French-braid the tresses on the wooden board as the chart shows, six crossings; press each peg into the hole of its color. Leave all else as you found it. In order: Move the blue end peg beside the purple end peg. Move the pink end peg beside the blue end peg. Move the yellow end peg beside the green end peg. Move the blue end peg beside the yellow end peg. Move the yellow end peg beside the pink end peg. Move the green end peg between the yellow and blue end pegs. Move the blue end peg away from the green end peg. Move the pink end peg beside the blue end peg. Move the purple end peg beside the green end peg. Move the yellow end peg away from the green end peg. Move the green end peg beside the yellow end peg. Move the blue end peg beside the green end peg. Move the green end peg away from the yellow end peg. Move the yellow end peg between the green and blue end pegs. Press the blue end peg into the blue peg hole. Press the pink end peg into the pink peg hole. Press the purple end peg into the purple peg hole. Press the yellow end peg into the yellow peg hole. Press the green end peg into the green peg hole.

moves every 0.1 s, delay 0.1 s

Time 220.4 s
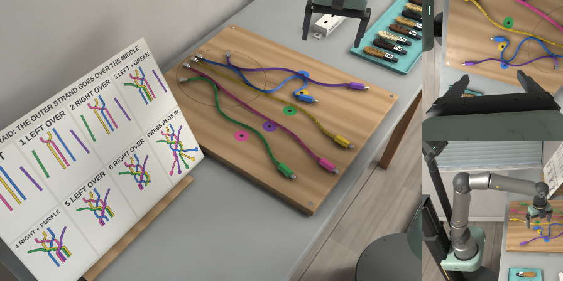C548 R573650468500600500403500526110e645576415

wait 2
R500499499501502500500
R499498499502504501500
R499496498504507502500
R498494498505510502500
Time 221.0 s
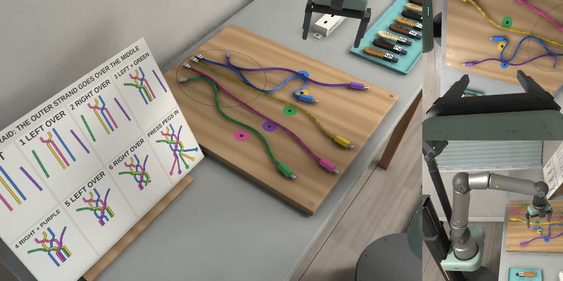C548 R573650467499600502404499529110e646576415

R497492497506512503500
R497491497508514504500
R497489496508516506500
R497487495508518509500
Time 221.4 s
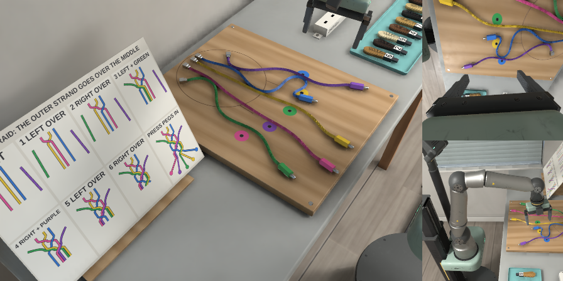C548 R572646466496599512411491545110e649574411

R497486495508519511500
R497484494507520512500
R496484494505521514500e521498491
R495483493504521517500e525499494
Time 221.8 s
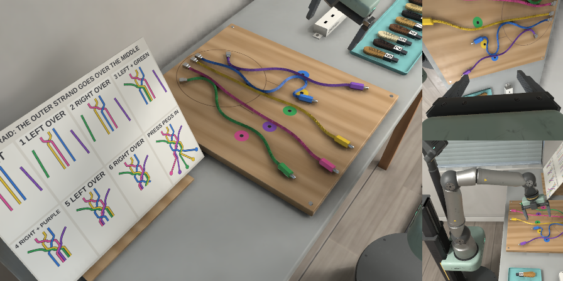C548 R571640464486596526431472567110e657573405

R494481492503524521500e530499496
R496482492500522521500e528500499
R495485493497520521500e526501502
R495486492495519522500e527503506
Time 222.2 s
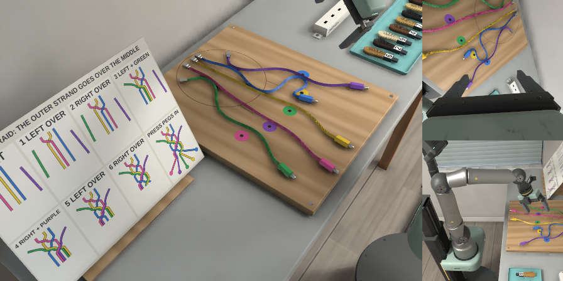C548 R569633461471588537467455583110e668573403

R495487492493518521500e526503509
R495489492491516520500e523504511
R495490491490514520500e522504512
R494492491489512519500e520505514
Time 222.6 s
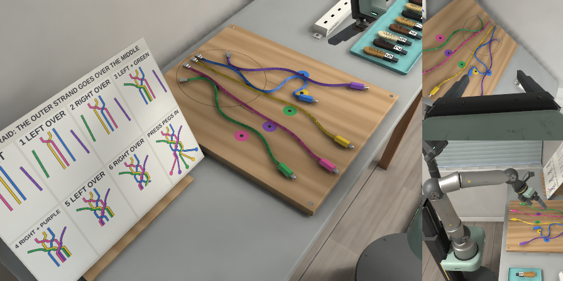C548 R566627458454580539506459591110e679574406

R494494491488511517500e517505515
R495496492488509515500e514505515
R496497492489508513500e512505515
R496498493490506510500e509505514
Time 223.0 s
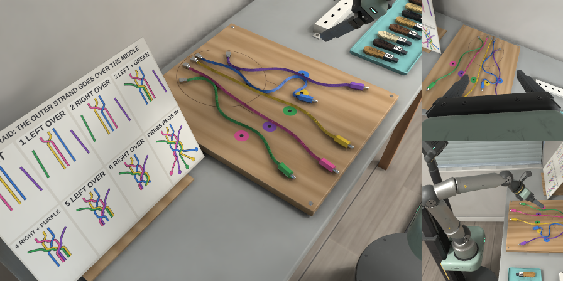C548 R564624454440572535530480593110e687576413

R496499494491505508500e507504511
R497499496493504507500e505503509
R498500497495502504500e504502506
R499500498497501502500
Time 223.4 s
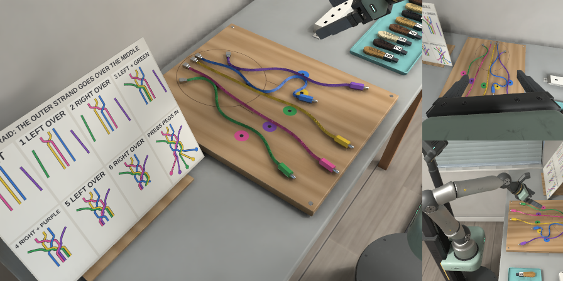C548 R562623451433568531540497592110e690578418

hold
hold
R500501500
R500505500e501505502
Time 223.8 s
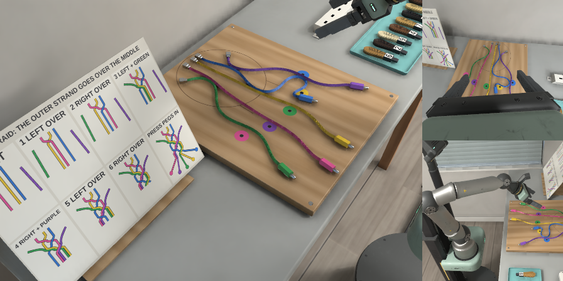C548 R562623451432567530541500591110e691578418

R500511500e501511502
R500516500e501517501
R500522500e500520499
R500527500e500521498
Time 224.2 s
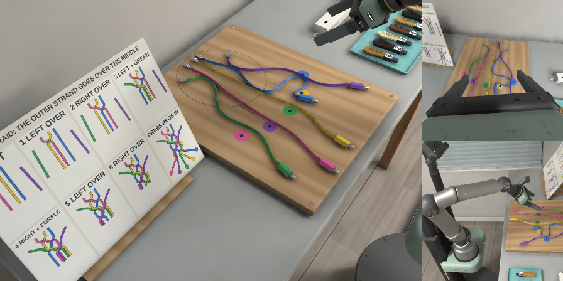C548 R562629451432567530541500591110e691583419

R500524500e500521499
R500521500e500521500
R500520500e500521500
R500520500e500521500
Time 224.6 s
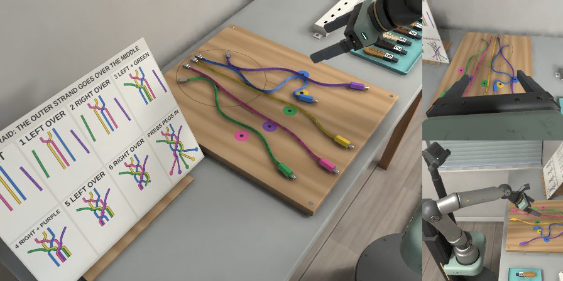C548 R562640451432567530541500591110e691592418

R500520500e500521500
R500521500e500521501
R500521500e500520500
R500519500e500520500
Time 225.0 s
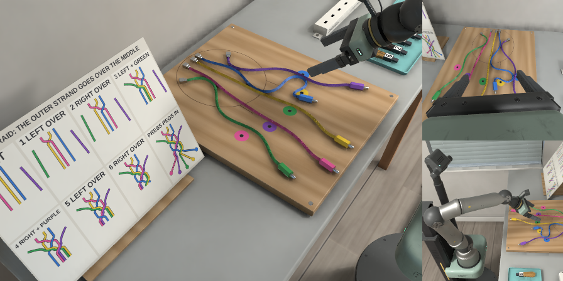C548 R562650451432567530541500591110e691601418

R500518500e501521501
R500514500e501521501
R500508500e501514501
Re500504500
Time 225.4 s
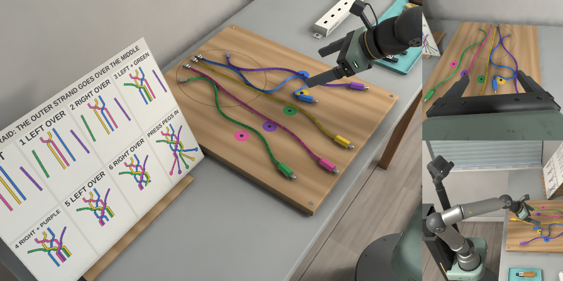C548 R562657451432567530541500591110e691611418

hold
hold
hold
hold
R499509501500500500460
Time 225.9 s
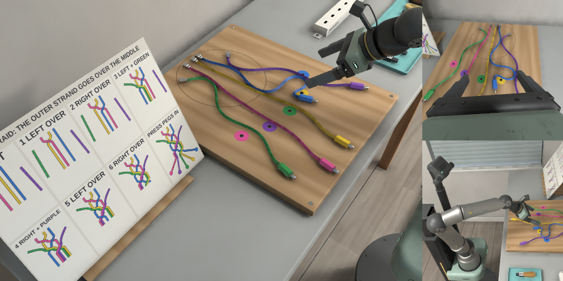C548 R562657451432567530541500591110e691612418

R498519501500499500460
R498522501500499500460
R498522501500500500462
R498523501
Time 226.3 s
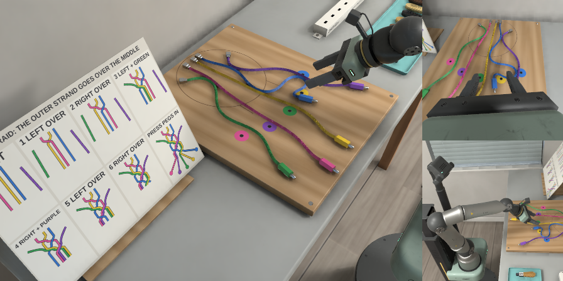C548 R561663451432567529540500592062e689611418

R498523502
R498524502
R498524500
R499520500
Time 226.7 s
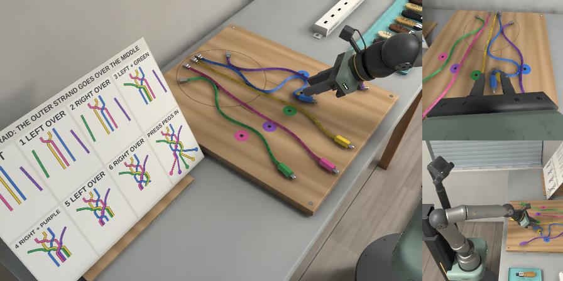C548 R560674452432567530540500592034e685609415

R500516500
R501509500
hold
R500500500
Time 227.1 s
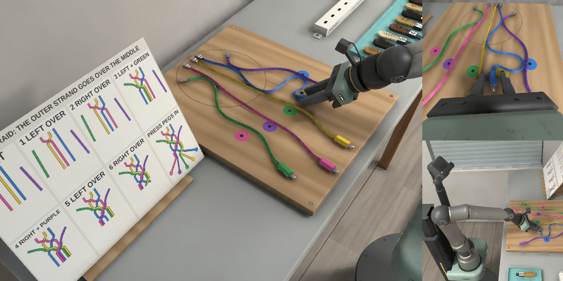C548 R560681452432567530540500592034e682608413

R500500500500500500466
hold
hold
hold
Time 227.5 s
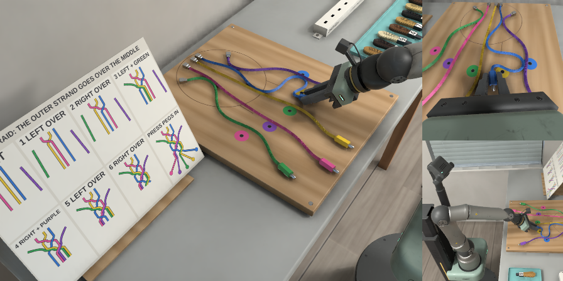C548 R560681452432567530540500592017e682608413

hold
hold
R508493496500499499500
R517484491500499498500e528508512
R528478488499498497500e541514518
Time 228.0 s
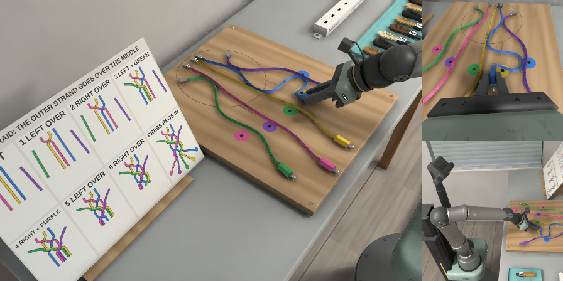C548 R563678450433568529539500592017e684609413

R535478485498496496500
R542480486498494496500
R545484487498492495500
R544488491499490495500
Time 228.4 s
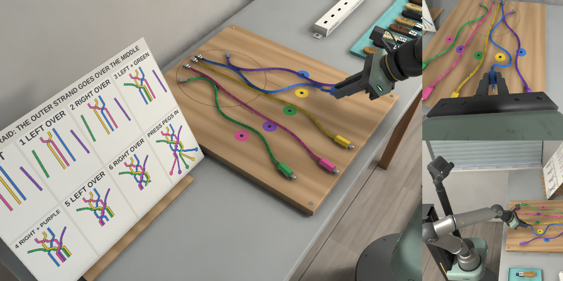C548 R579669444434572523533500594017e705617421

R539491497499488495500e537535529
R528499507499485495500e522532537
R516510516499483495500
R505524513499489498500
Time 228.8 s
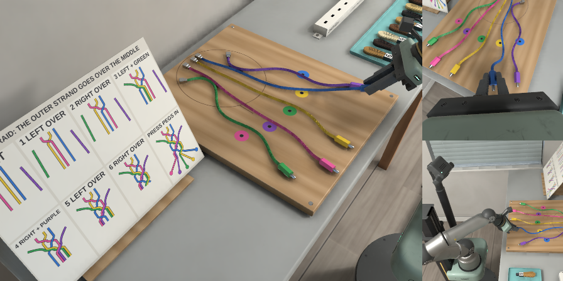C548 R594667445436576509513499599017e721632434

R500534505500496501500
R499530501
R500520501500500501517
R500510500e501502502
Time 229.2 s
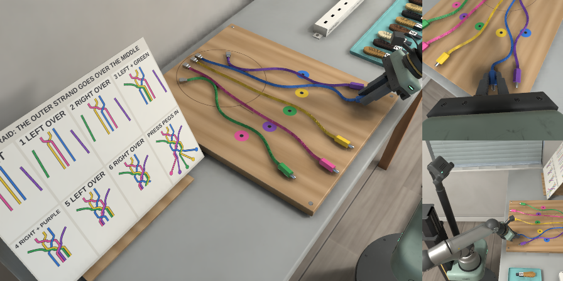C548 R594679448435576504506500600016e722637440

Re500501502
hold
hold
hold
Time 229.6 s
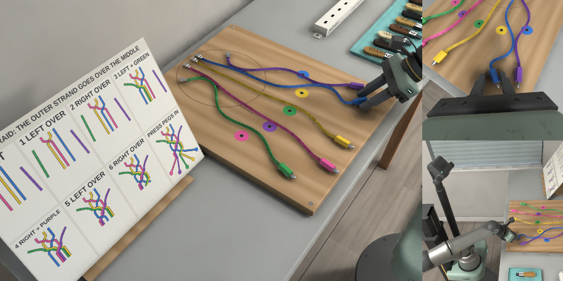C548 R594681448435576504506500600034e723637440

R499488498
R497478494500502500500
R489480482501508500500e489480479
R480487468501515501500e480466461
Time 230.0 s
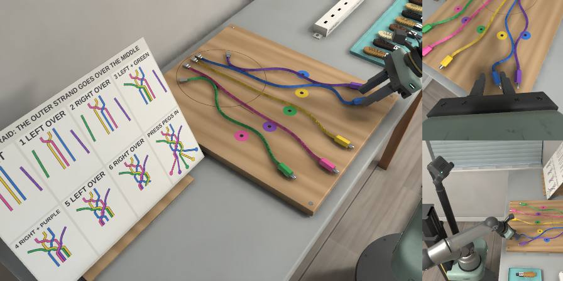C548 R593675445435576506509500600033e722636439

R476494460501518502500e474462451
R475498459500518502500e470465450
R475499459500518502500e466470454
R475498458500518502500e464475460
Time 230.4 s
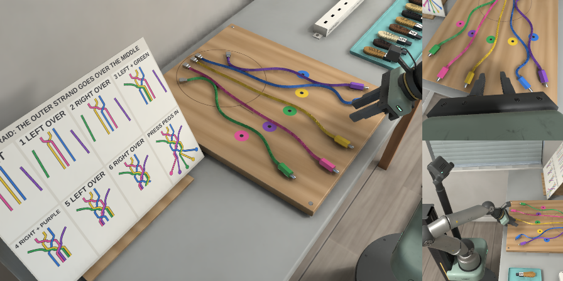C548 R582672428438575525536499593033e711620419

R476499457500517502500e460480470
R476499458501517502500e456482481
R477498460501517502500e453485486
R479498462500516502500
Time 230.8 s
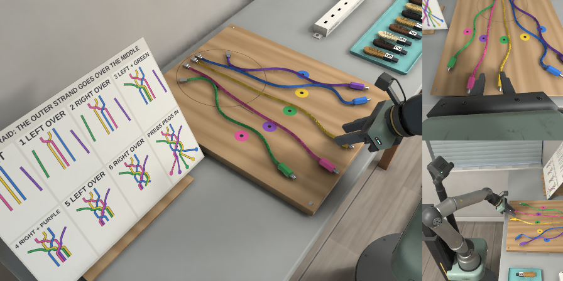C548 R572671410445573542560498580033e693610406

R484499470500513502500
R489499480500509501500
R494499490
hold
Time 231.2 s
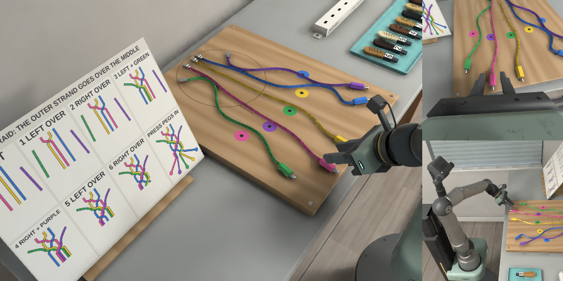C548 R565671398452571551573499569033e675607400

hold
hold
R498512503500501500500
R497523505499502500500
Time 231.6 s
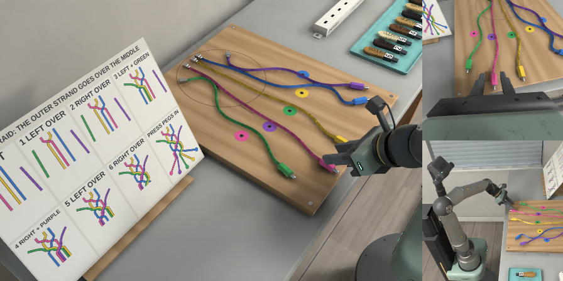C548 R565671398452571551573500569033e675607400

R497523504
R500517501
R500510500
R500503500
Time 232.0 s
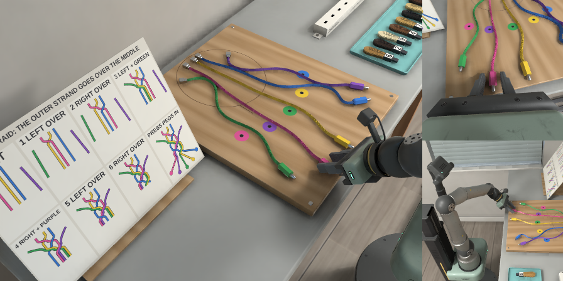C548 R564681399453572551574500567033e671606399

hold
R500500500500500500466
hold
hold
hold
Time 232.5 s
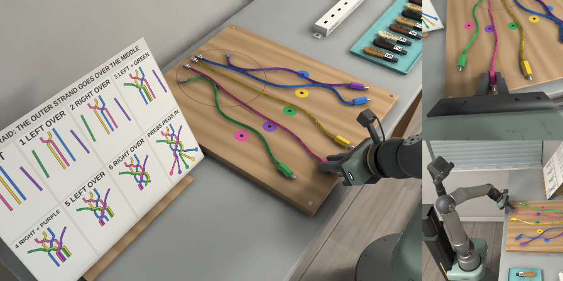C548 R564681399453572551574500567017e671606399

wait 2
R501488501
R501475503498499498500
R502464507497498497500
R504458511497498497500
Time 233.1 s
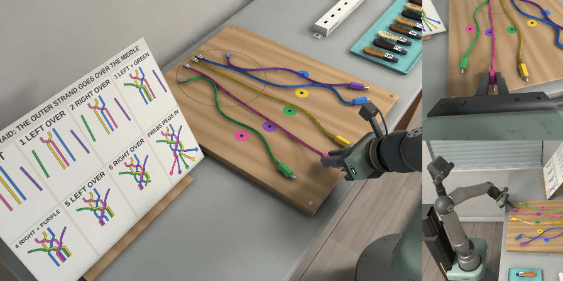C548 R564675400454573550573500568017e673606400

R507456516497496496500
R509457522496494496500
R511460527496493496500e519504511
R512463531497492496500
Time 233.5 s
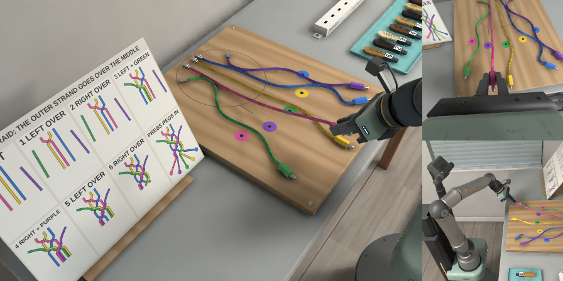C548 R567656407455578543569500573016e682608402

R512468534498491497500
R514472537498490497500
R517480539499489497500
R520489539499488498500
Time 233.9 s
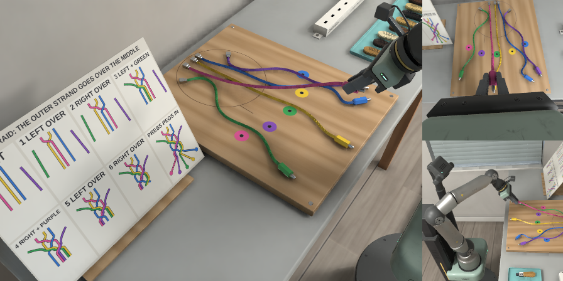C548 R573642422454582533558500581016e689610407

R523508532500489499500e526510515
R523528523501491501500e532513515
R520540512502495503500e532514509
R516546504502497503500e528514503
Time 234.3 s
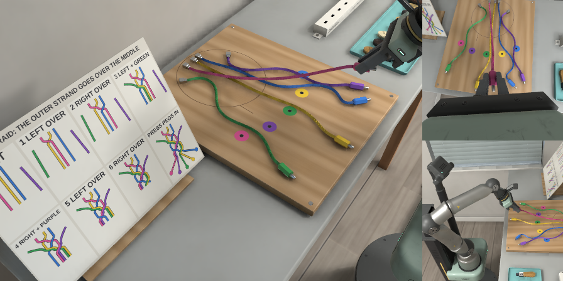C548 R583645436450583524544500590016e700614413

R512548499502499503500e523512499
R509548498502500504500e519510501
R506545497502500505500e514508505
R504540497502500504500e509506507
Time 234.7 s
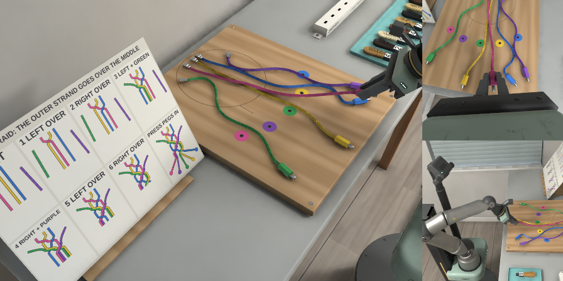C548 R588666436444579526542500591016e711619413

R502530498e503503504
R500520499500500501517e499500500
R500510500e499499499
R501503500e500499499
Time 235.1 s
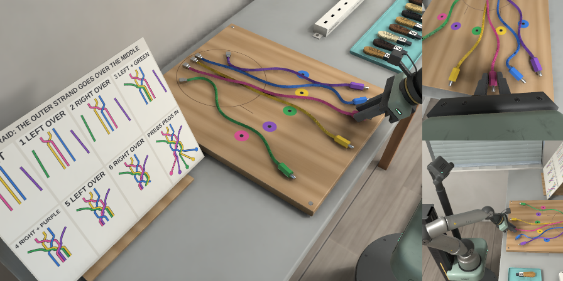C548 R589680435441576527542500591034e713621415

hold
hold
hold
R499488499
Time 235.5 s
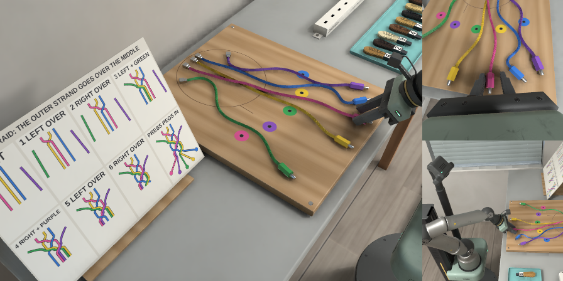C548 R589681435441576527542500591033e713620415

R497478495
R489479482500506500500
R481486469500513501500e474483477
R478493464501515501500e467481481
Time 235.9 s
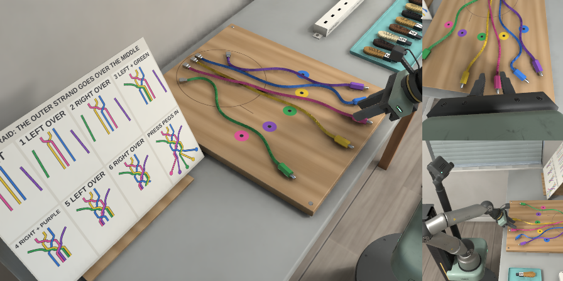C548 R586673430443576531548500588033e711619413

R479495465501514501500e465483488
R483497471500511501500e470488494
R489498480500508501500e479492496
R494499491
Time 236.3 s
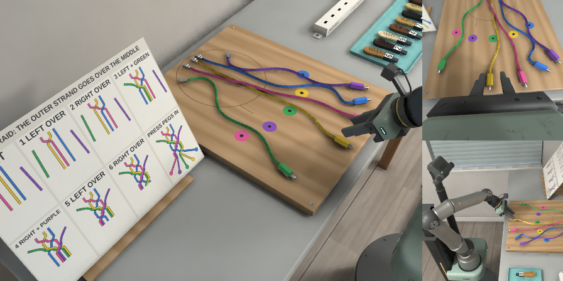C548 R578671417449575542563500578033e697612407

hold
R500500500
hold
R500502500500500500500
R498512503500502500500
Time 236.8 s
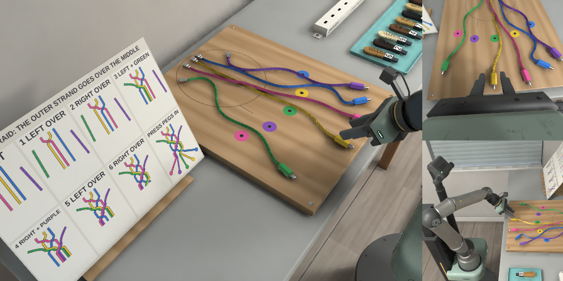C548 R577671415449575543565500576033e694611406

R496522504500504500500e487496498
R497523503500503500500e488497500
R500518501
R501510500
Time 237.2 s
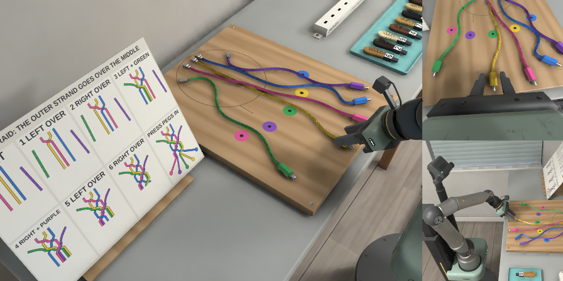C548 R575678416451575545568500573033e690610405

hold
hold
R500500500500500500466
hold
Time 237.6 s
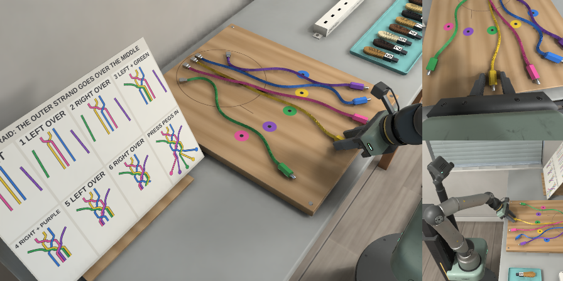C548 R576681416451575545568500573033e689609405

hold
hold
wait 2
R499489500499501499500
R497477499
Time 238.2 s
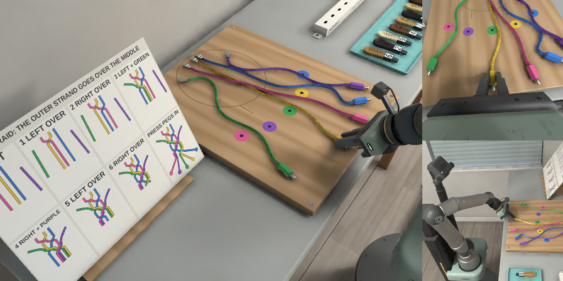C548 R576681416451575545568500573016e689609405

R493468496499501498500
R488462494498503498500
R481461490498505498500
R475464485499505499500
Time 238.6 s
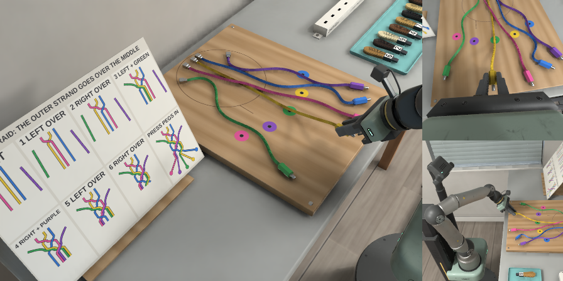C548 R573667414454577545570500571017e687609405

R470471481500506500500
R468479479501508501500
R471499478502508502500
R477519479503506503500
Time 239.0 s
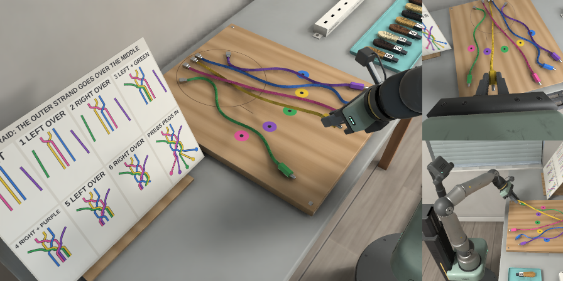C548 R560654406460578548577500564016e671606401

R487534483505503504500
R496542489505501504500
R501541495504500504500
R502537498504500503500
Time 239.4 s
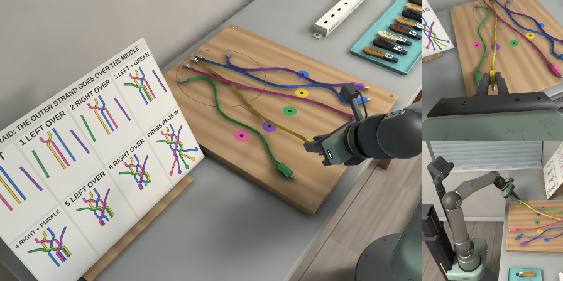C548 R554667399459572556581500559016e660606398

R501528499
R500518499501500500517
R501509500500500500500
hold
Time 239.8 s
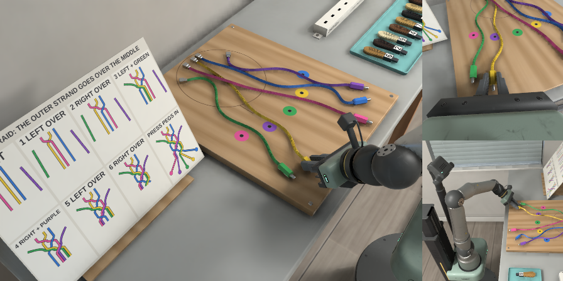C548 R554680399457569559581500559018e657606397

hold
hold
hold
R500488500
R502477503500499500508
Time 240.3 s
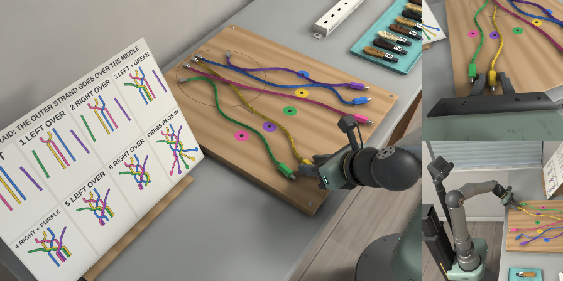C548 R554681399457569559581500559033e657606397

R511477515499493499500
R520482527499486498500e550500516
R526487534499482499500e559504520
R528492535499481498500
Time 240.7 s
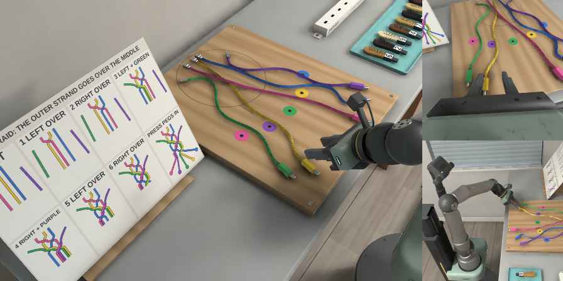C548 R559671405452570553574499567041e670606401

R529494536499481498500
R529496536499481498500
R530498536499481498500e548522534
R529499536499480498500e544526542
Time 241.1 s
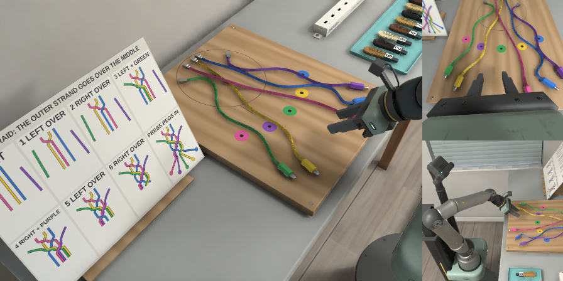C548 R572668421440572536551499586041e695612410

R529502537500480498500e540531546
R530503536500481497500e536536549
R529505534499482497500e531541549
R526505532499483498500e525541544
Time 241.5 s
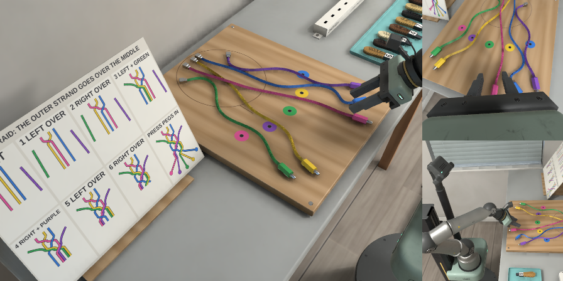C548 R585669437435574516523499597041e714626431

R521504525500487498500e517533533
R514502516500492499500
R507501508500496499500
hold
